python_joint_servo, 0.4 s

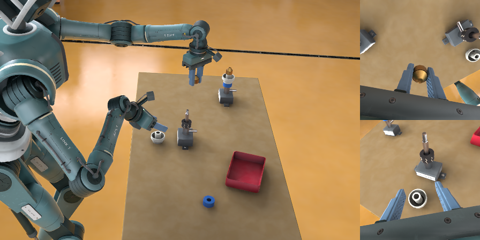R joints 37 32 -59 122 16 -70 -135, 474 -37 916, 69 35 -63, 45 -89 0, 60. L joints 81 3 -49 37 -129 105 149, 630 122 996, 0 0 -100, -83 -55 0, 26. Torso joints 402. Base. Camera 259 -1529 1997, 16 80 -57, 99 -15 6
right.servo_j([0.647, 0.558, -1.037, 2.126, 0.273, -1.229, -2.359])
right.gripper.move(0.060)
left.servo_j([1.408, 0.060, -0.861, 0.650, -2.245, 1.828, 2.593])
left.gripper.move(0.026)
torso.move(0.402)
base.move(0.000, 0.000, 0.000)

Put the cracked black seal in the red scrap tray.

right.servo_j([0.804, 0.485, -1.013, 1.862, 0.435, -1.116, -2.486])
left.servo_j([1.408, 0.061, -0.861, 0.652, -2.245, 1.829, 2.593])
left.gripper.move(0.000)
